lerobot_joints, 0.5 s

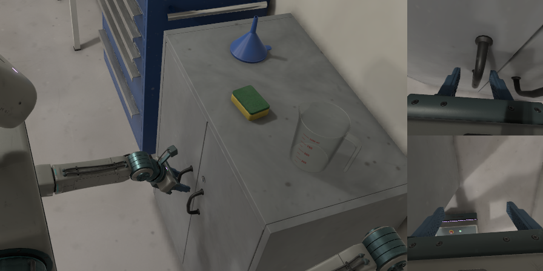R joints 48 0 67 0 -115 0, 725 -240 836, 0 0 -100, 0 -100 0, 110. L joints -3 12 86 8 -38 7, 571 348 552, 70 6 -71, 9 -100 1, 51. Torso joints 669. Camera 147 -521 1853, 32 59 -74, 93 -36 11
{"right_j1.pos": 48.1, "right_j2.pos": 0.1, "right_j3.pos": 67.4, "right_j4.pos": 0.0, "right_j5.pos": -115.5, "right_j6.pos": 0.0, "right_grip.pos": 100, "left_j1.pos": -3.3, "left_j2.pos": 12.1, "left_j3.pos": 85.7, "left_j4.pos": 7.7, "left_j5.pos": -37.5, "left_j6.pos": 6.8, "left_grip.pos": 47, "t1.pos": 668.8}

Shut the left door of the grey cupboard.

{"right_j1.pos": 48.0, "right_j2.pos": 0.0, "right_j3.pos": 67.6, "right_j4.pos": 0.0, "right_j5.pos": -115.6, "right_j6.pos": 0.0, "right_grip.pos": 100, "left_j1.pos": -3.4, "left_j2.pos": 12.1, "left_j3.pos": 85.9, "left_j4.pos": 7.5, "left_j5.pos": -37.5, "left_j6.pos": 6.8, "left_grip.pos": 55, "t1.pos": 668.9}
